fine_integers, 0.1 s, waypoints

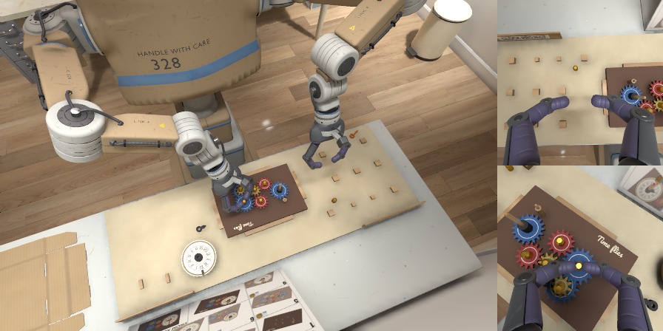R 440 25 870, 40 28 -87, 58 -82 0, 8, tips 0 -14 130, 0 10 131. L 439 269 946, 44 1 -90, 1 -100 0, 30, tips 0 24 130, 0 -23 131. Base. Camera 700 -41 1651, -42 13 -90, 34 94 -2
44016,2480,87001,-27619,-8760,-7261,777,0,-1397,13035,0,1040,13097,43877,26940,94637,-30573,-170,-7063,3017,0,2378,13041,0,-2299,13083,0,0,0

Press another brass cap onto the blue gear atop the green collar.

44026,2502,87094,-27581,-8672,-7359,0,0,-1344,12933,0,891,12993,43867,26939,94624,-30577,-174,-7059,3045,0,2372,13042,0,-2325,13097,49,11,0
